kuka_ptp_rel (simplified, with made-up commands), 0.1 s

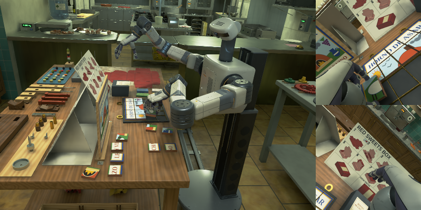R joints 97 62 -59 104 -102 97 -142, 535 -325 279, 0 0 -100, 100 0 0, 96, tips 15 -12 123, 21 106 124, 4 106 125, -13 107 122, -28 104 102. L joints 83 22 -89 131 39 -99 95, 437 -13 55, 15 -2 -99, -98 15 -15, 32, tips 15 -15 124, 16 -78 125, 7 -45 63, -10 -43 56, -22 -42 51. Torso joints 604. Base. Camera 718 1161 667, -24 -87 -43, -97 23 6

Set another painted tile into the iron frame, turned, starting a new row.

R: PTP_REL {A1 -0.05, A2 0.13, A3 0.03, A4 0.01, A5 0.05, A6 -0.08, A7 -0.08}
L: PTP_REL {A1 -0.06, A2 -0.53, A3 -0.22, A4 -0.07, A5 -0.46, A6 -0.53, A7 0.58}
L: GRIP(16.8)
